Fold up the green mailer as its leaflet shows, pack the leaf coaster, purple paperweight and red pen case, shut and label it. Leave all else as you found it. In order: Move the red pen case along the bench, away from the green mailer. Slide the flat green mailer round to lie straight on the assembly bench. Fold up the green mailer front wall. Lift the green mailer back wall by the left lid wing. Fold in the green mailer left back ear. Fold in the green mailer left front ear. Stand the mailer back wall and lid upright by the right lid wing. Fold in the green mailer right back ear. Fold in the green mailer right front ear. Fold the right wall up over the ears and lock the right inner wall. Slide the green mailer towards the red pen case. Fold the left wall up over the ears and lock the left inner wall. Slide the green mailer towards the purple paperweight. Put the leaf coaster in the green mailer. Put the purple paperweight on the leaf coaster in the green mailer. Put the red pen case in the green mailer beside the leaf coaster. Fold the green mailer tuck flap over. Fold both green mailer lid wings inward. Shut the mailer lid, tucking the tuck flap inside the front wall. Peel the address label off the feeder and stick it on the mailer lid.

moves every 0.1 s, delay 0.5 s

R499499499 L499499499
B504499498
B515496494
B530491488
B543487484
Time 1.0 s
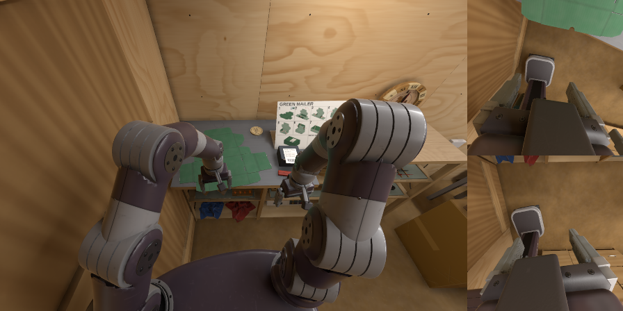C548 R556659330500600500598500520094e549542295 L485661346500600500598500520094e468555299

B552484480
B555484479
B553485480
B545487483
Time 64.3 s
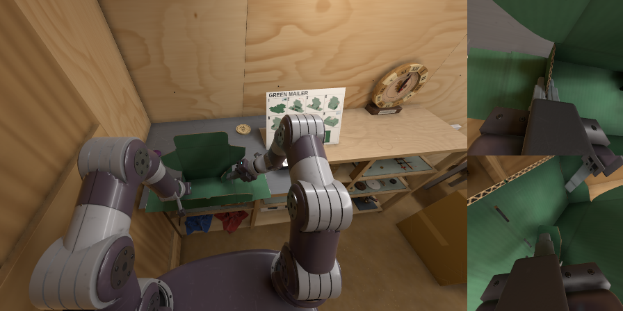C548 R492668367424564512437423513000e538570328 L447676355493585553599500513007e451562299

R533500486
R540499488499502500500
R543496490496506501500
R542493490492511502500
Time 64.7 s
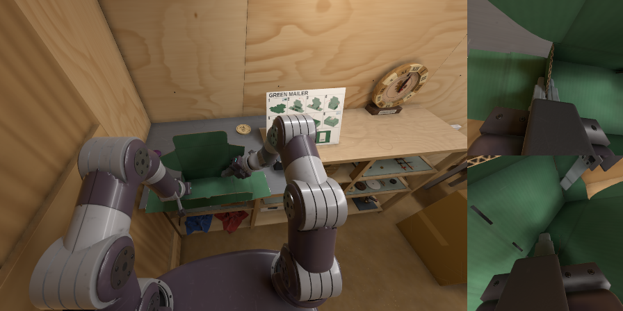C548 R489668369424564512437423512000e538571328 L447676355493585553599500513007e451562299

R539490484486519503500
R536486477481525503500
R532487471479529503500
R527490469478530504500
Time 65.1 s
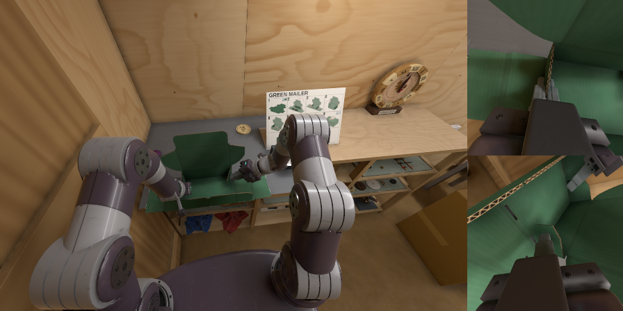C548 R503668364424564513438423514000e548568326 L447676355493584553599500512007e450562300

R519498467477530504500
R511506466477530504500
R501511467479528504500
R493512471482524504500
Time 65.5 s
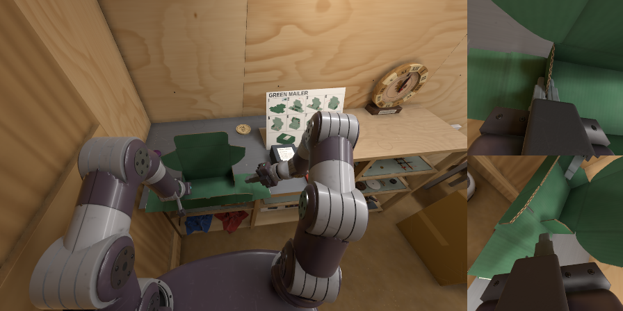C548 R520663357426564522450427547000e557561318 L446676355493585553599500512007e450562300

R484510483487518502500
R478507496490513501500
R477504513491513501500
R478502525491516501500
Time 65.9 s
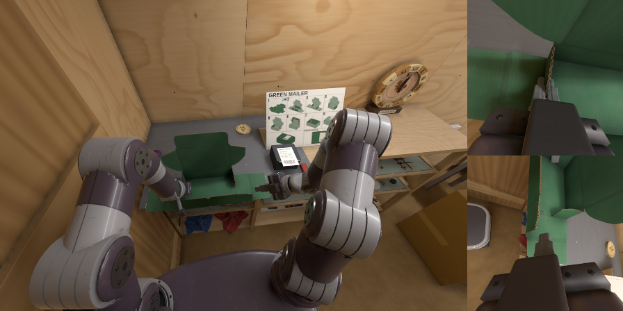C548 R527663346433568530478443579000e560557312 L446676355493584553599500512007e450562300

R476500529489522501500
R473499527487527501500
R468499520485530502500
R464499511485531502500
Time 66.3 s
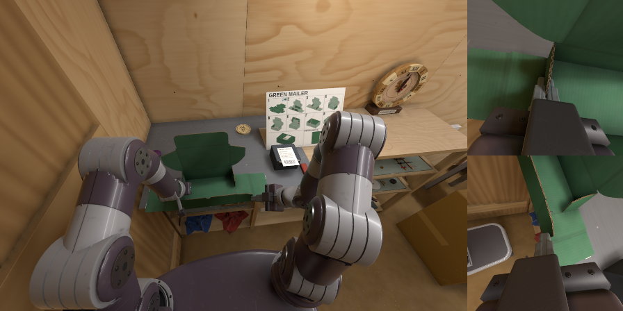C548 R522667338440572534505460592000e555557311 L447676355493584553599500512007e450562300

R463498501488528502500
R465498494491523502500
R474499490494514501500
R483499491497507501500 L499503500
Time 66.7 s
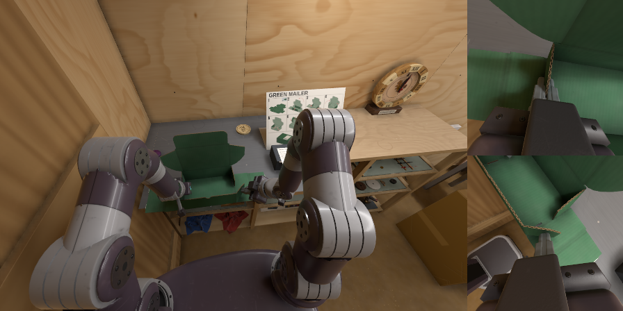C548 R510668350452578540539478590000e538555312 L446676355493585553599500513007e451562300

R492499495
R499500499
R508500503502496500500
R517500506503492499500
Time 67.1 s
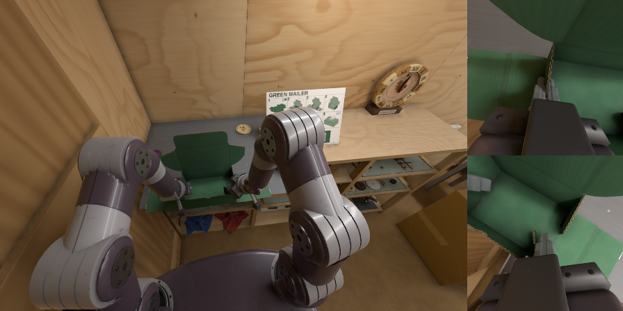C548 R497668351464584541567493574000e527554307 L447676355494585553599500511007e450562300

R526500508506487499500
R531500507508483499500
R531500504508482499500
R528500501508483499500
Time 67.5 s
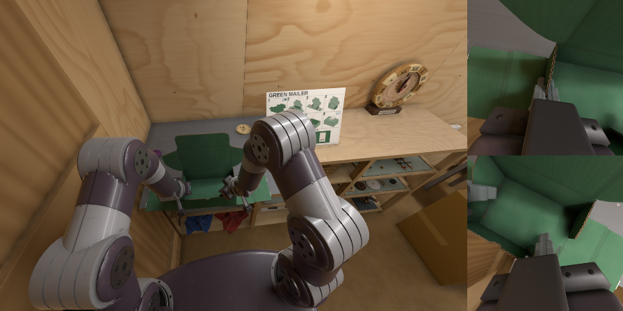C548 R493668349466585541572495569000e523554305 L447676355494585553599500512007e450562300

R521499499507487499500
R514499498504492499500
R506499499502496499500
hold
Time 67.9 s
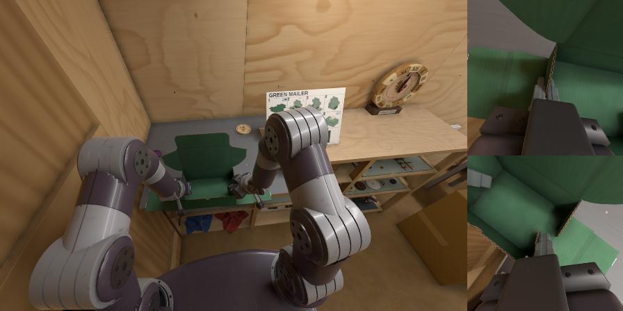C548 R502668352460582541559489580000e531554310 L447676355494585553599500512007e450562300

hold
hold
R500500499
R504501493499503504500
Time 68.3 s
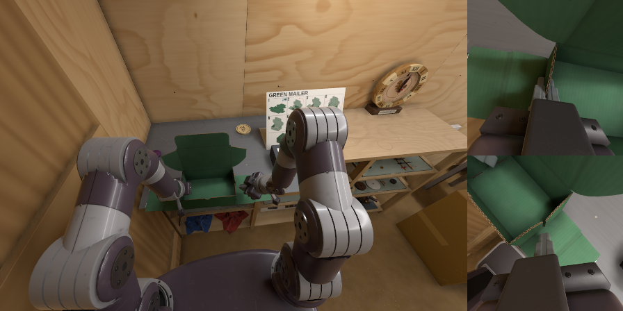C548 R511668352453579540542480589000e540555313 L446676355494585553599500512007e450562300

R512502483498508512500
R520505474497513520500
R525508468496516525500
R526511467495517527500
R525515471495517526500
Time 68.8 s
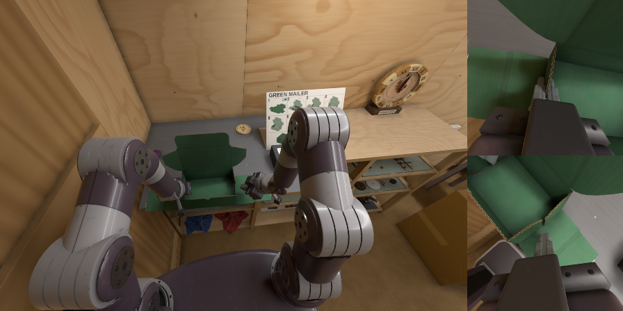C548 R512668352453579540541479589000e541556313 L447676355494585553599500512007e450562300

R521521478497515522500
R515526485498510516500
R507528495499506509500
R502526505
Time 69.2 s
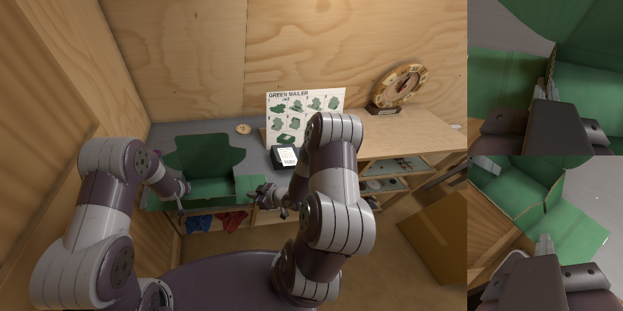C548 R520670342442567545558496581000e555563317 L447676355494585553599500512007e450562300

R499519513
R498510519499500499500
R497504520
R497500516
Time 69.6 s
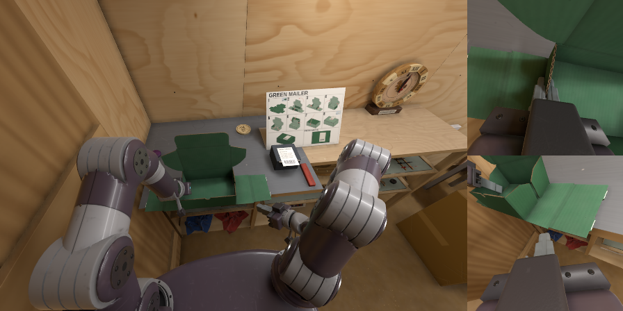C548 R529680333432549556571522567000e583590318 L446676355494585553599500511007e450562300

R499499510
hold
hold
hold
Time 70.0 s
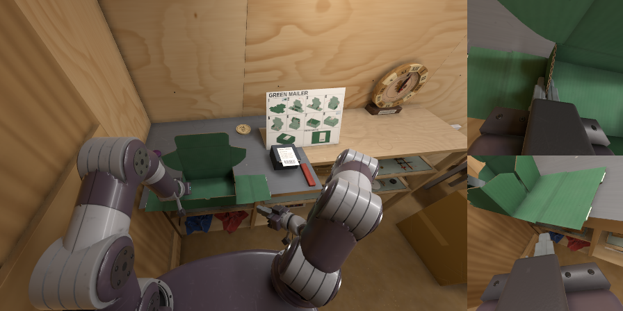C548 R529687338433548556571523566000e581594322 L446676355494585553599500512007e450562300

hold
hold
R499500500
hold
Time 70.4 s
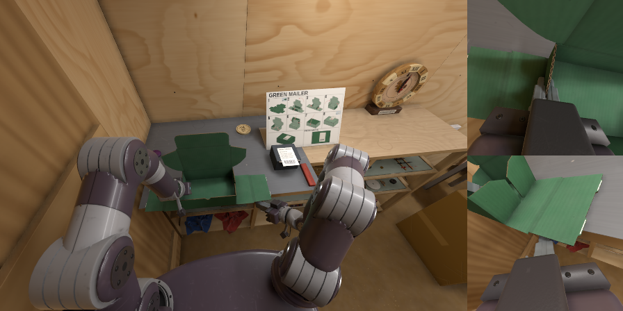C548 R529687343433548556572523566000e577593325 L447676355494585553599500512007e450562300

hold
R500500499
hold
R500498499500500501500
R500488500499501503500
R500477501497503506500
R499468502494505510500
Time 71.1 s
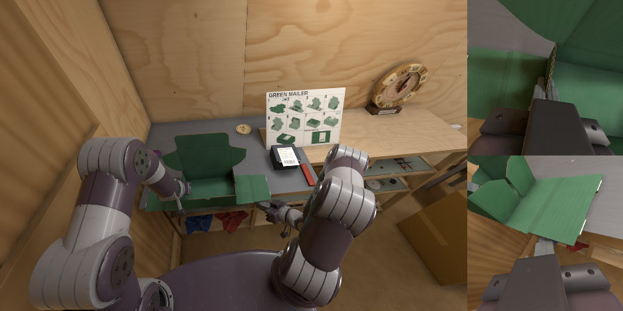C548 R529688343433548556572523566000e577593325 L446676355494585553599500512007e450562300

R498463503490508514513
R496465504486510515500
R493471503482512516521
R492478503478514518500
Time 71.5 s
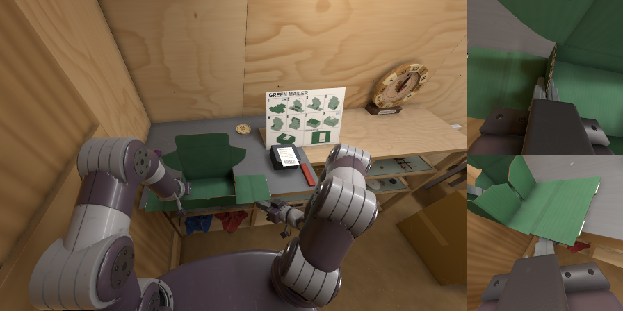C548 R529685343432547556572526565000e577592324 L446676355494585553599500512007e450562300

R492482503477516518520
R491483504479514516500
R488482504484510512520
R482481504490506507500
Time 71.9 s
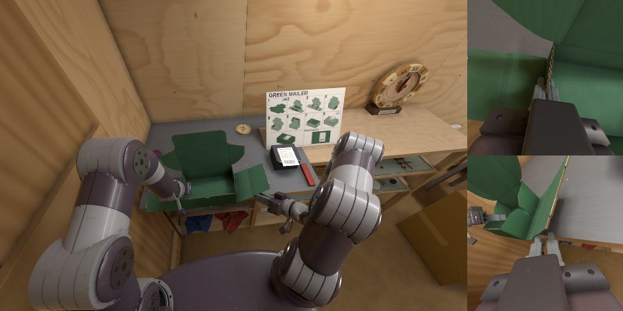C548 R528671344431544557572549549023e576579321 L447676355495584554599499511007e450563300

R475480505496503502500
R470482505499501499500e458478485 Le501503503
R467486506501500496500
R467492506501500493500
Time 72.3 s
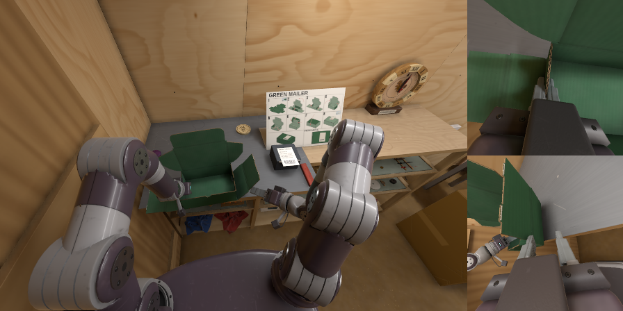C548 R524663346433547557564575514056e569570321 L446676355494584554599499512007e450563300

R469498508501500490500
R474505510501499484500
R478511512501498479500
R484515513500498475500
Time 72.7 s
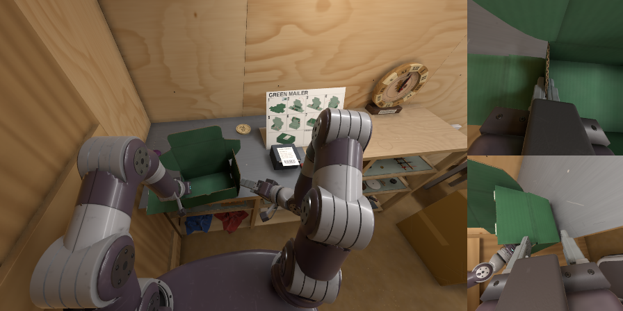C548 R514656347434549557563577506062e555559317 L446675355493584554599499514007e450562300

R489517514499498473496
R493519513497498471500
R497521512495498471486
R499522513493498474500
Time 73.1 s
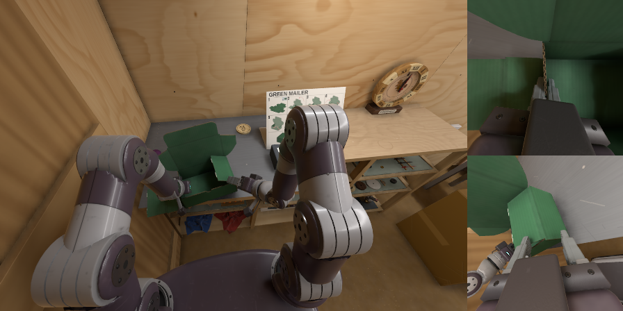C548 R503656351443560557576564508062e539553311 L446675356492584554599499516008e450562300

R500521514493498478493
R502518513494499483500
R502515512495500488500
R502510509497500493500
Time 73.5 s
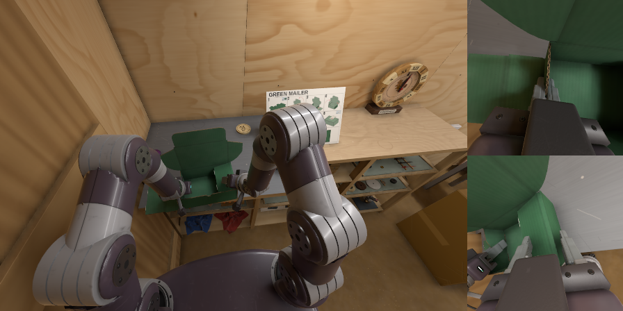C548 R498662356468578554594532510050e527551307 L446675355491584553599502513007e451561300

R502506506498500496500
hold
R501501501500500499497
R501500500
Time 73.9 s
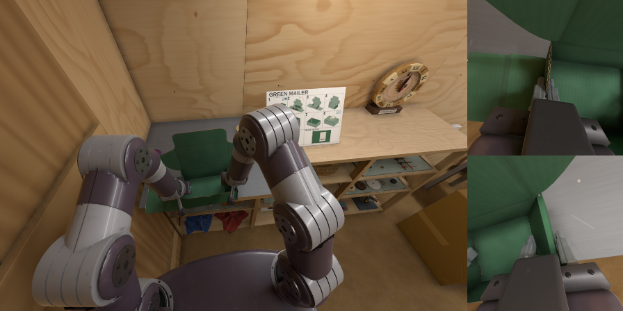C548 R498671362492589545599504511042e517556313 L446675355492584553599501513007e451561300

hold
hold
hold
R503500500500500500491
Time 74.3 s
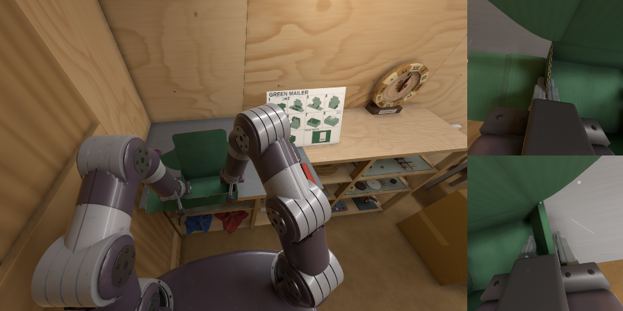C548 R499673364495590543599500511039e516557315 L447675355493584553599501513007e451561300

R505500500500500500482
R506499500
R505499501500501500490
R506498501500501500492
R506499501501501499500
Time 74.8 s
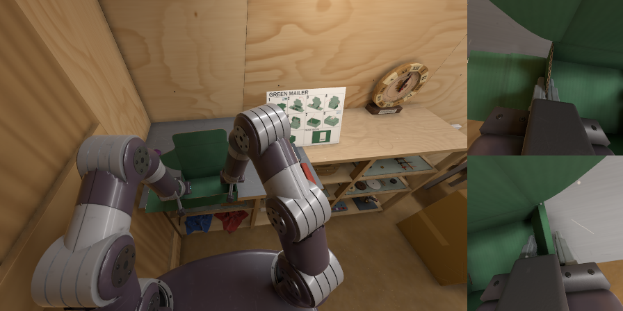C548 R499673364495590543599500511031e516557315 L447675355493584553599501513007e451561300

hold
hold
R502498500500501500485
hold
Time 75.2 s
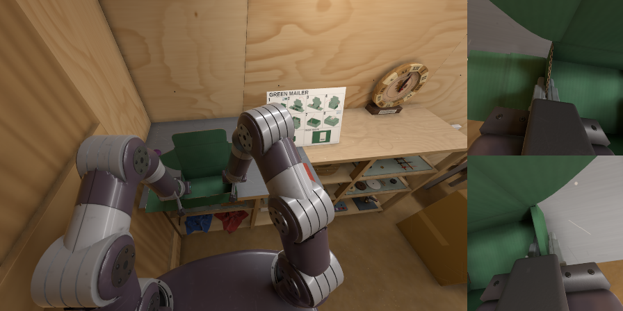C548 R501672364494590543599501512015e518556315 L447675355493584553599500512007e451561300

hold
hold
hold
hold
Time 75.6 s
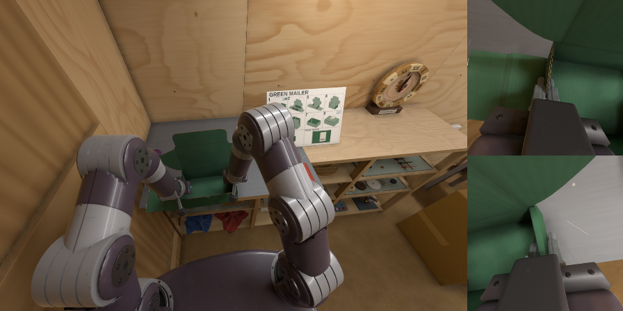C548 R502672364495590544599500512015e518556315 L447675355493584553599500513007e451561300

hold
hold
R501500501500502501509
R500503501
R500505500
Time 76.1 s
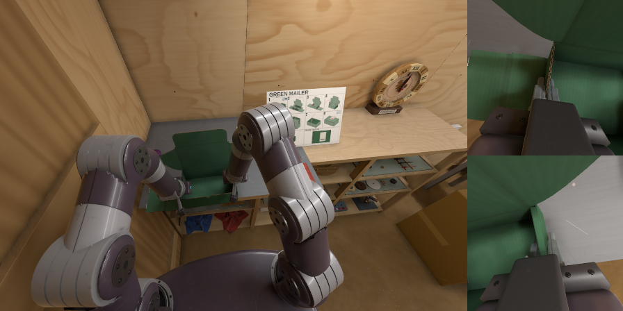C548 R502672364495590544599499513013e518556315 L447675355493584554599500512007e451561300

R500507500
R500508499500501500509
R500509499
R500509499
R500509499
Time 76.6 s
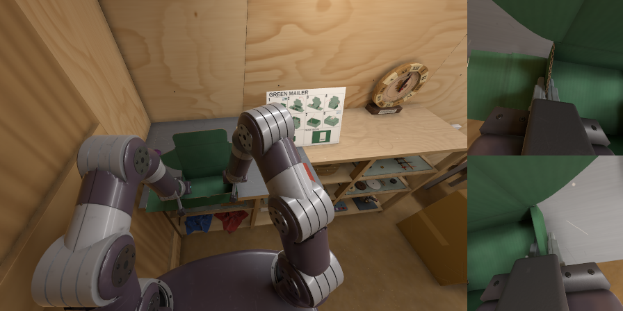C548 R502672364495590544599500512014e518557315 L447675355493584553599501513007e451561300

R500509500
R500510500
R500510500
R500510500
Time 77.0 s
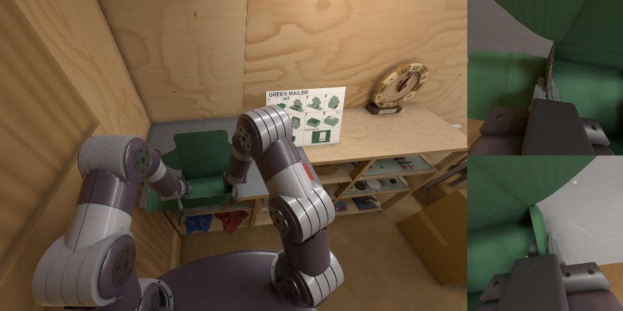C548 R501675364494590543599501512015e517559317 L446675355492584553599501513007e451561300

R500511500
R500511501502500499500
hold
hold
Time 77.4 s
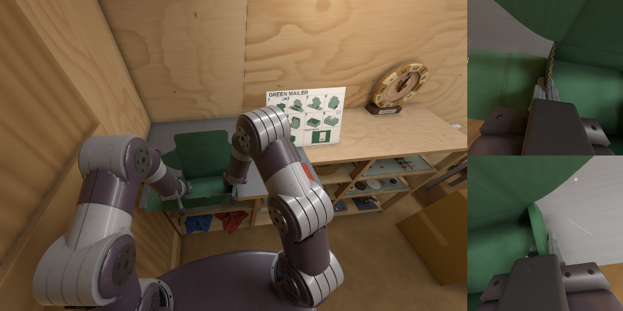C548 R501676364494590542599501511015e517559318 L446675355492584553599501513007e451562301

hold
R499507501503500500490
R499503501
R499501501
